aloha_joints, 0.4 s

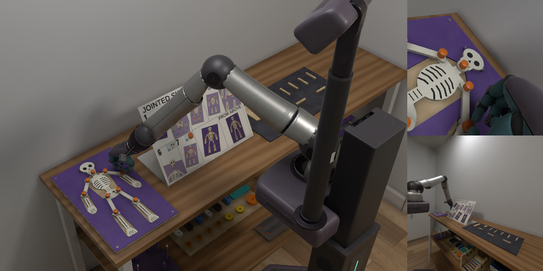R joints -26 63 10 77 102 -13 -99, 614 344 36, -1 0 -100, 94 35 -1, 1, tips 17 32 106, 19 54 108, 6 43 74, -10 41 66, -22 39 59. Torso joints 738. Base. Camera -569 975 1364, 57 -49 -66, -65 -76 0
[-0.461, 1.106, 0.171, 1.345, 1.774, -0.234, -1.722, 0.01, 0.017, 0.032, 0.106, 0.019, 0.054, 0.108, 0.006, 0.043, 0.074, -0.010, 0.041, 0.066, -0.022, 0.039, 0.059, 0.738, 0.000, 0.000, 0.000]

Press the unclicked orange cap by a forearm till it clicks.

[-0.473, 1.120, 0.152, 1.338, 1.756, -0.221, -1.692, 0.00, 0.017, 0.037, 0.106, 0.019, 0.050, 0.108, 0.006, 0.044, 0.074, -0.010, 0.040, 0.066, -0.021, 0.039, 0.059, 0.738, 0.000, 0.000, 0.000]
